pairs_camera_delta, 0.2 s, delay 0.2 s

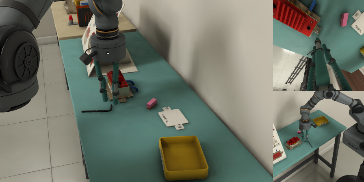R -77 19 1014, 2 87 48, 100 -3 1, 28. Base. Camera 550, -2 -87 -49

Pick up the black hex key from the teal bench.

position x=+0 y=+8 z=+4 rotation rx=-0.1 ry=+0.0 rz=+0.4 | base forward=+0 left=+0 turn_left=+0.0
